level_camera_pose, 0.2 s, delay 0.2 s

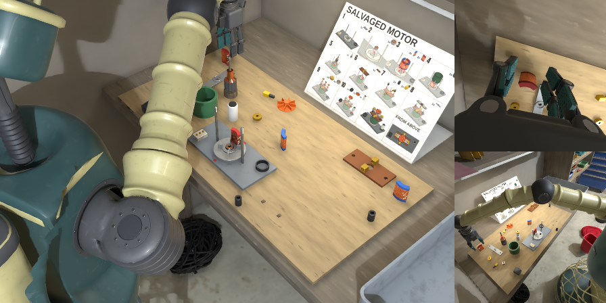R -21 996 1521, 1 100 0, 61 -1 -79, 56. Base. Camera 1068, -2 70 71, 100 3 0
R495749630501600500561499421056 B500500500

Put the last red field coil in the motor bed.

R495751630501600500561499421056
